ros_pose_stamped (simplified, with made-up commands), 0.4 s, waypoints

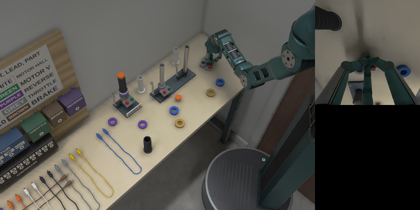R 364 -408 44, 0 -1 -100, -40 91 -1, 0, tips 0 -7 153, 7 4 153, -7 4 152. Base. Camera 357 827 1338, 14 -55 -82, -97 -24 -1
pose: {position: {x: 0.3635, y: -0.4076, z: 0.0444}, orientation: {x: -0.207, y: 0.978, z: -0.005, w: 0.000}}
gripper: {position: 0.0000}
thumb: {thumb_x: 0.0000, thumb_y: -0.0069, thumb_z: 0.1528}
index: {index_x: 0.0072, index_y: 0.0042, index_z: 0.1529}
middle: {middle_x: -0.0075, middle_y: 0.0043, middle_z: 0.1525}
base: {forward: 0.0000, left: 0.0000, turn_left: 0.000}

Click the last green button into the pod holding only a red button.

pose: {position: {x: 0.3633, y: -0.4065, z: 0.0410}, orientation: {x: -0.207, y: 0.978, z: 0.000, w: -0.002}}
thumb: {thumb_x: 0.0000, thumb_y: 0.0046, thumb_z: 0.1467}
index: {index_x: -0.0074, index_y: -0.0039, index_z: 0.1445}
middle: {middle_x: 0.0076, middle_y: -0.0042, middle_z: 0.1441}
base: {forward: 0.0002, left: 0.0000, turn_left: 0.000}
